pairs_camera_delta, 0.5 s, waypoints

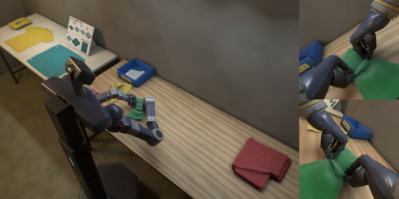R -41 73 2065, -11 68 72, -3 -73 68, 4, tips 16 35 125, 22 52 126, 5 56 124, -13 47 122, -28 49 109. L -126 53 2093, 21 76 61, -72 54 -43, 2, tips 16 -36 125, 23 -50 126, 5 -54 124, -12 -48 122, -28 -49 109. Base. Camera 2305, -6 -72 -69

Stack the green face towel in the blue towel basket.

R: position x=+1 y=-12 z=-12 rotation rx=-0.3 ry=+0.2 rz=-0.1 grip=-4 thumb thumb_x=+3 thumb_y=+36 thumb_z=-17 index index_x=-4 index_y=-21 index_z=-9 middle middle_x=+0 middle_y=-8 middle_z=-4 ring ring_x=+0 ring_y=+1 ring_z=+0 little little_x=+0 little_y=+1 little_z=+0 | L: position x=-1 y=-13 z=-12 rotation rx=+0.0 ry=-0.3 rz=+0.2 grip=-2 thumb thumb_x=+4 thumb_y=-34 thumb_z=-16 index index_x=-4 index_y=+20 index_z=-10 middle middle_x=+0 middle_y=+7 middle_z=-3 ring ring_x=+0 ring_y=+0 ring_z=+0 little little_x=+0 little_y=+0 little_z=+0 | base forward=+0 left=+0 turn_left=+0.0
